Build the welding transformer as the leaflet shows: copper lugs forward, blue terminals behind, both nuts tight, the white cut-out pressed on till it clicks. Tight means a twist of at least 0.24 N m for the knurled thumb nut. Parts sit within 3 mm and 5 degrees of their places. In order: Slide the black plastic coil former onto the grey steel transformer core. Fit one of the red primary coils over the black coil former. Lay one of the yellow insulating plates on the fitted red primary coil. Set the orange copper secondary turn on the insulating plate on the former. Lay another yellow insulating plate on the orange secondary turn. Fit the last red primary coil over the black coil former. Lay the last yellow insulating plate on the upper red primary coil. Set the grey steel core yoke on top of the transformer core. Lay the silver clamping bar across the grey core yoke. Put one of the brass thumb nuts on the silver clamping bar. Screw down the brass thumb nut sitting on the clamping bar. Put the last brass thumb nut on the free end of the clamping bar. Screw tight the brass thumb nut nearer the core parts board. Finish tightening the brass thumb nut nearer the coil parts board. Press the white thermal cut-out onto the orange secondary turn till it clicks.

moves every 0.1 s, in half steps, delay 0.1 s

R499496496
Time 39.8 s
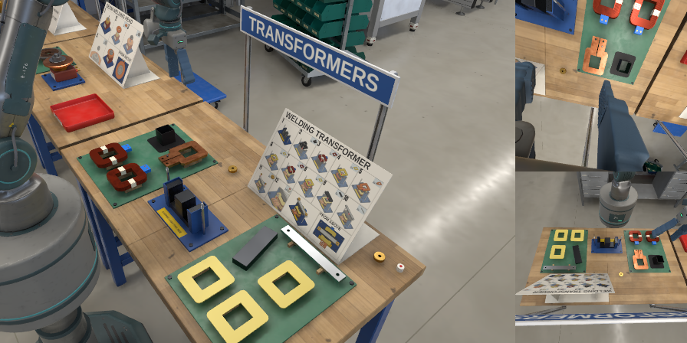C540 R441655551500600500442500581090e389562476

B499497500
B497488500
B494475500
B491462500
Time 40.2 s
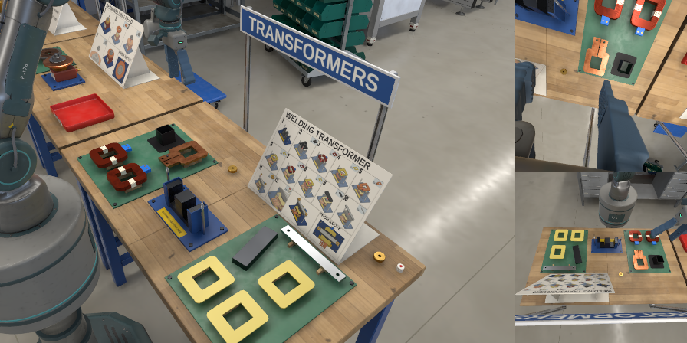C540 R442655549500600500442500581090e390562475

B488452499
R499498496 B486443499
B484438500
B483434500
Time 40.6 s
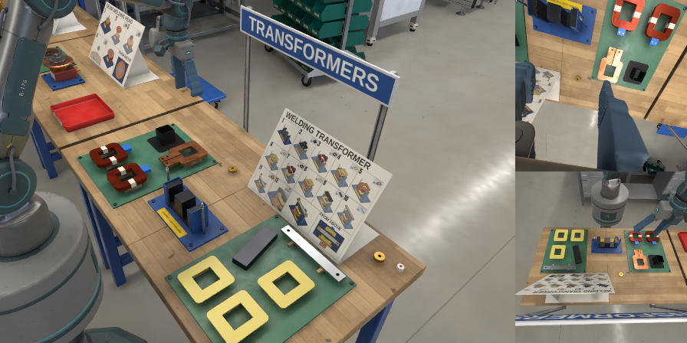C540 R450654529500600500442500581090e397562457

B483434499
B484436499
B486442500
R498498500 B488450500
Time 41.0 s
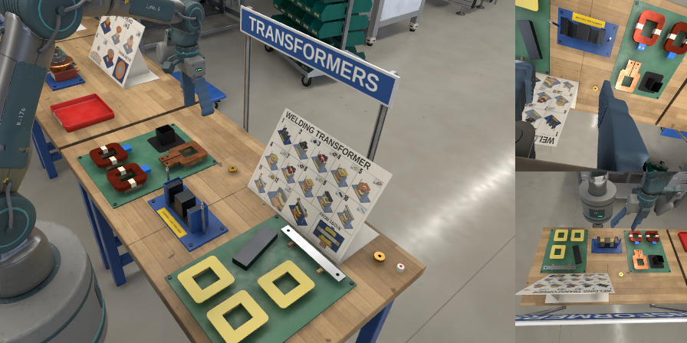C540 R460654503500600500442500581090e407562432

B490460499
B492471499
B496484500
hold
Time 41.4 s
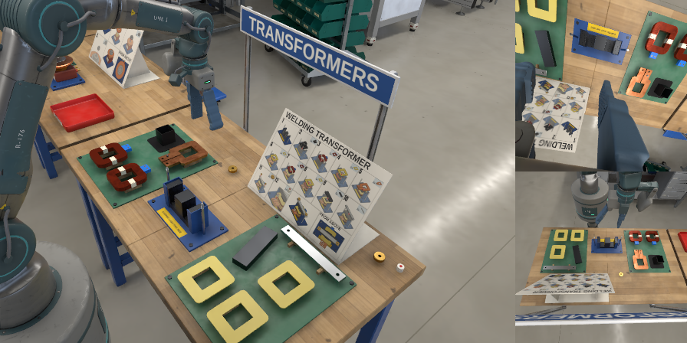C540 R466654488500600500442500581090e414562415

hold
hold
hold
hold
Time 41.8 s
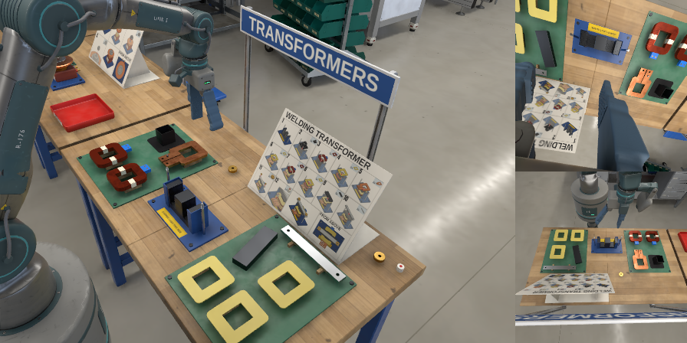C540 R466655489500600500442500581090e414562414

hold
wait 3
R499496496
Re502512502
Re500518500
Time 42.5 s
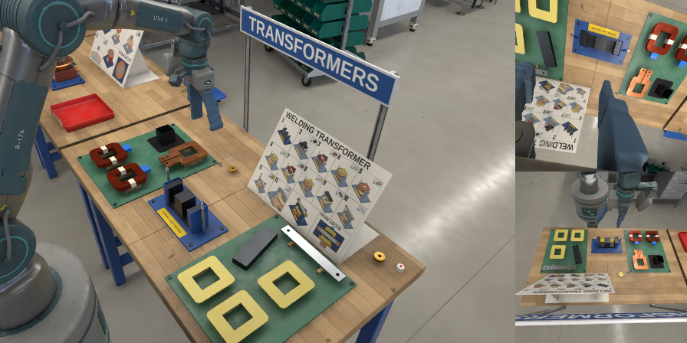C540 R466654489500600500442500581090e414562414

Re500524500
Re500524498
Re500528500
Re500530498
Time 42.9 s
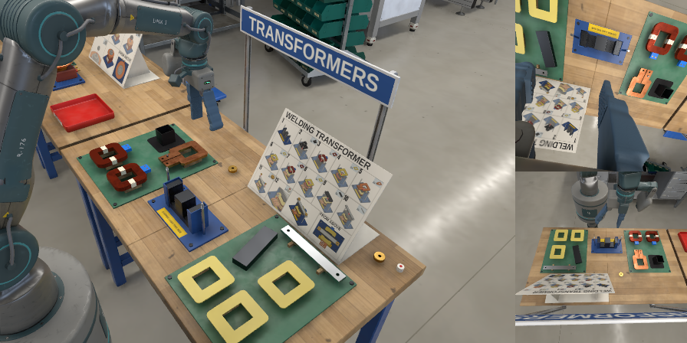C540 R466654489500600500442500581090e414566413

R500496498e500534498
Re500536498
Re500540498
Re500542498
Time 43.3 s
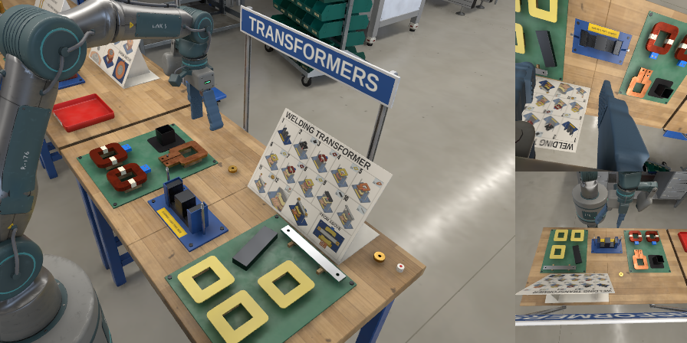C540 R466654489500600500442500581090e413572412

Re500544500
Re500544500
Re502544502
Re502544502
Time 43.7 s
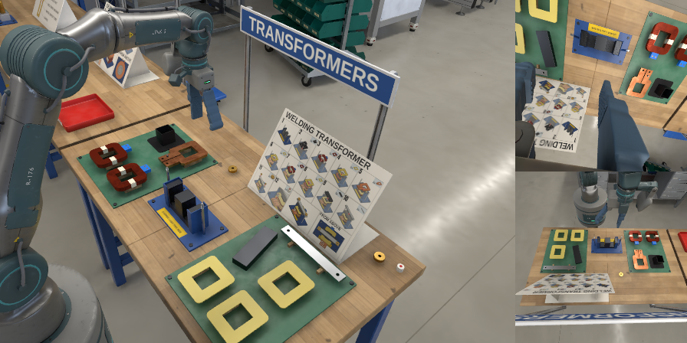C540 R466654489500600500442500581090e412580411

Re502544502
Re503546504
Re503548506
Re505548505
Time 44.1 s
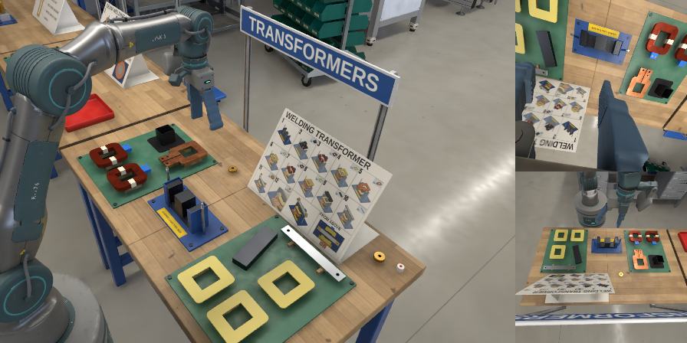C540 R466654489500600500442500581090e412589411

Re505548507
Re505548507
Re506550509
Re508550509
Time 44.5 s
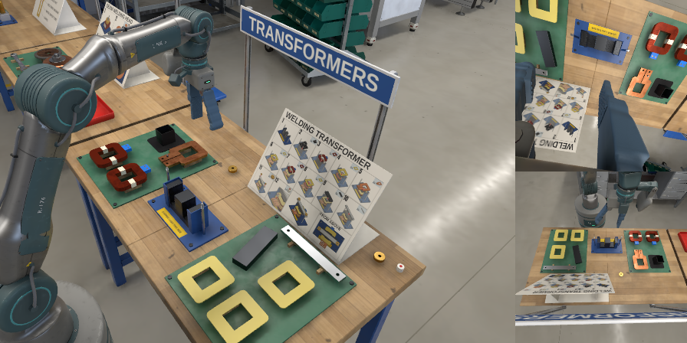C540 R466654489500600500442500581090e412598411

Re508550511
Re508550511
Re508548511
Re508540511
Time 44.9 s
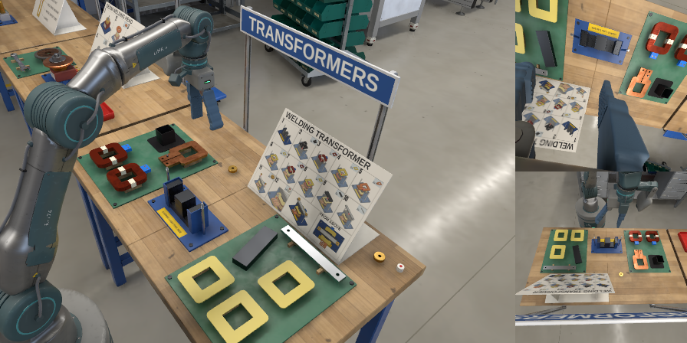C540 R466654489500600500442500581090e413607412

R499500496e508532511
Re508526509
hold
Re505516507
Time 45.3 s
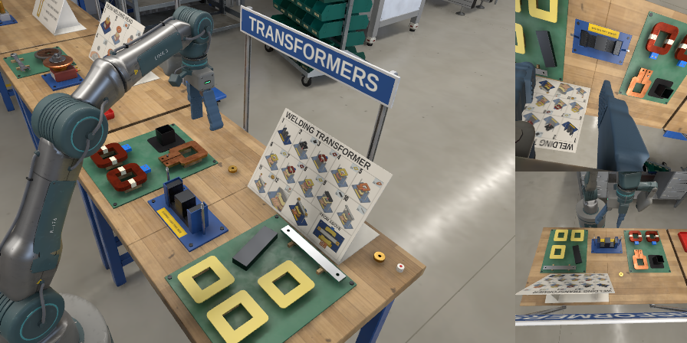C540 R466654489500600500442500581090e414614413

R500498498
hold
hold
hold
R486494515503500495480
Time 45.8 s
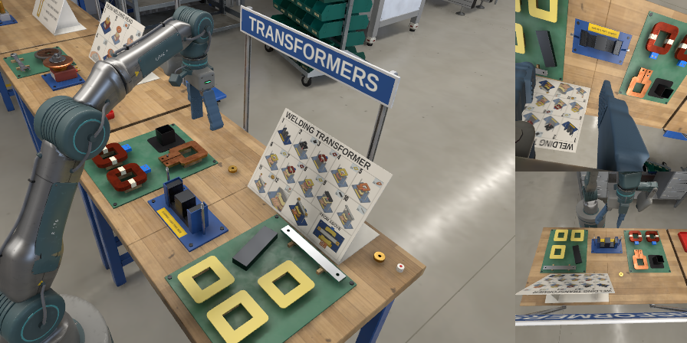C540 R466654489500600500442500581090e414616414

R471492533509500492500
R457502554518500487500
R453516565525500481500
R451528567531498480500
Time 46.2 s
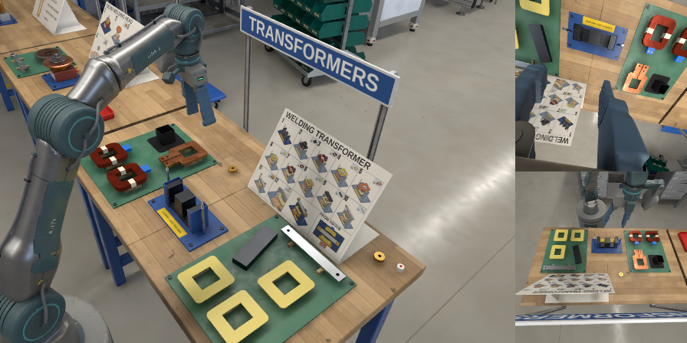C540 R461654495505600506442498581070e411614413

R453532565535498480500
R456534563540498483500
R458534562540498485500
R456538564540496487500
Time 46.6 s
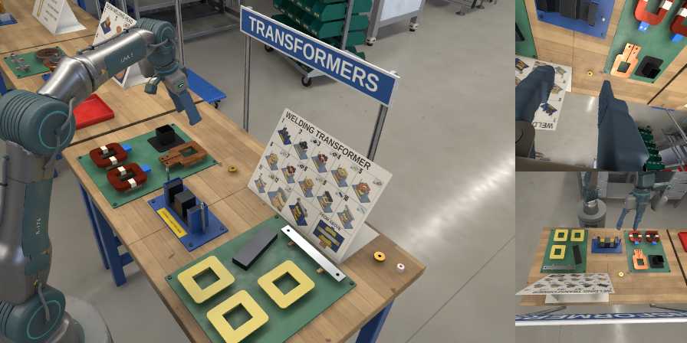C540 R452661509518594528440488579070e400608406

R451544569539496489500
R444548575536496496500
R440554577531494501500
R439560580523494502500
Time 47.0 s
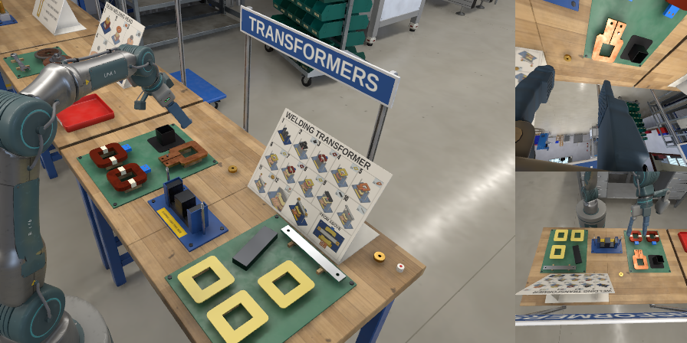C540 R442670524523583551437473573070e395606402

R439564578513496504500
R440566577501498504500
R444568575492498499500
R446570572484502493500
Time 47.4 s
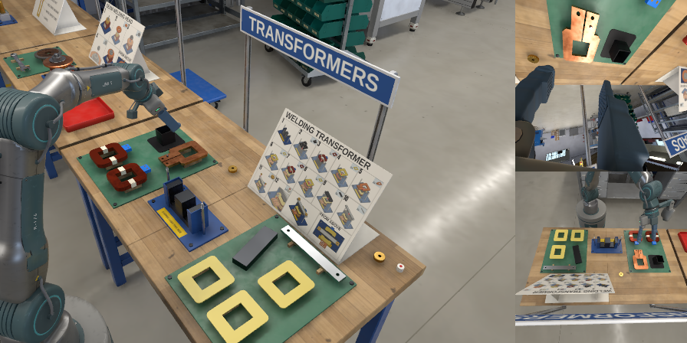C540 R430683540520578559436465568070e394610413

R448570572481504487500
R450570574480506479500
R456570573483508474500
R459570570489508471500
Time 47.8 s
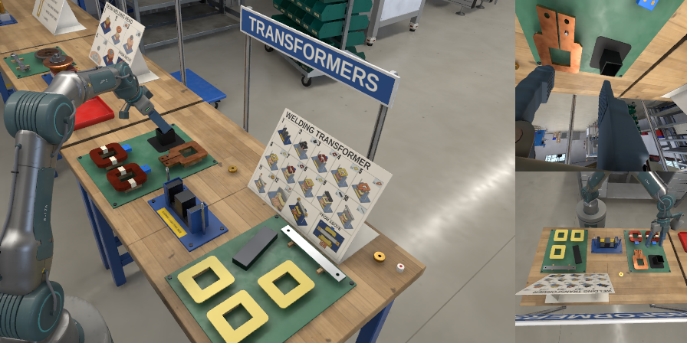C540 R420698556528583547435480574070e391623433

R467568567493508471500
R478562559498506476500
R488554549501504482500
R497536531
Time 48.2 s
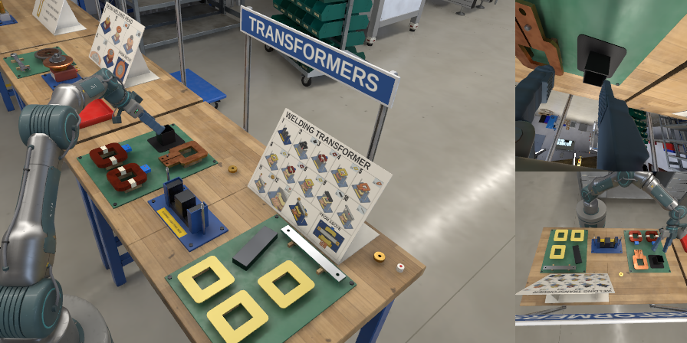C540 R413712570546579539438498578070e383642451

R501520516503500495500
hold
hold
hold
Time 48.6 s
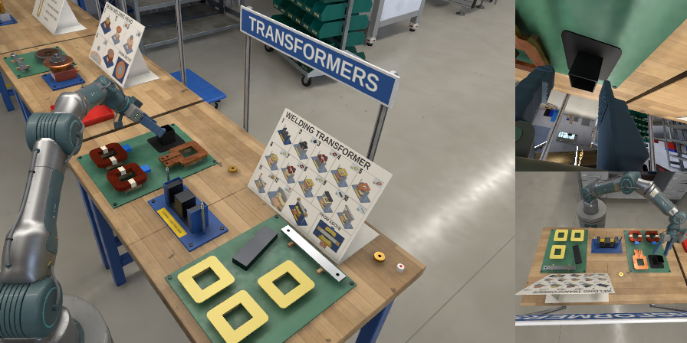C540 R413718575550577540438500579070e381649456

R500498498
hold
hold
hold
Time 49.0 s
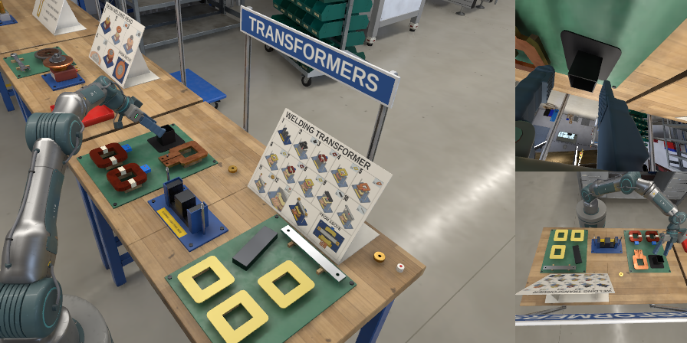C540 R413718575550577540438500579070e381649456

hold
hold
R499496496
R499494494
R499492494
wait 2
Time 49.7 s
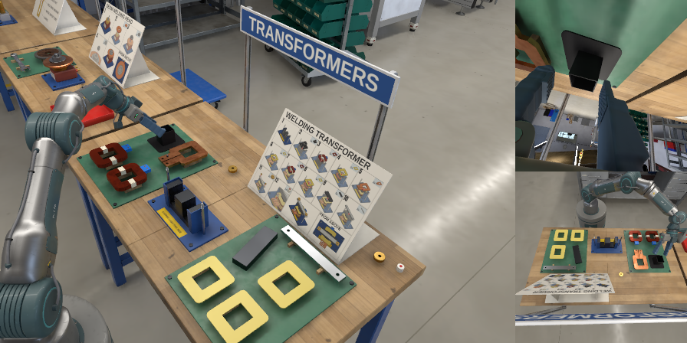C540 R413718575550577540438500578070e381649456

hold
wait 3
R506504499
R515512503
R522522508
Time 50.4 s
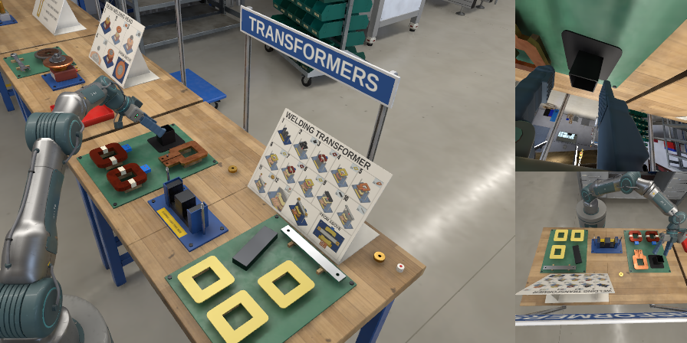C540 R413718575550577540438500578070e382649456

R525526514
R525532516
R525532514
R520526509500498500500
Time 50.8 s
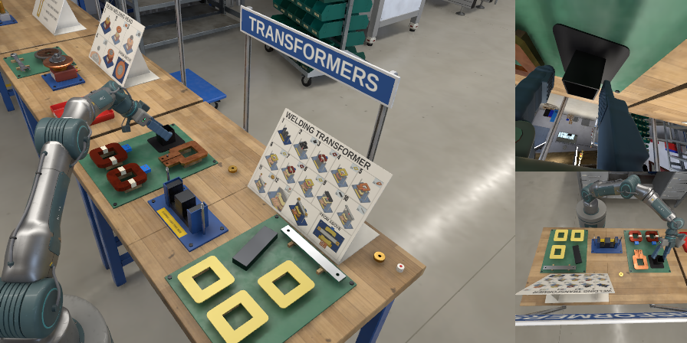C540 R418725579550577540438500579070e384655459

R517516503
R511506496
R507500493
hold
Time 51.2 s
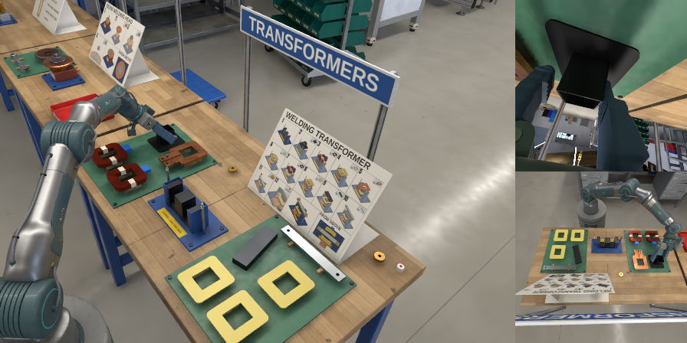C540 R421729580550577540437500578070e386658461

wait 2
R500496498500500500474
hold
R499496496
hold
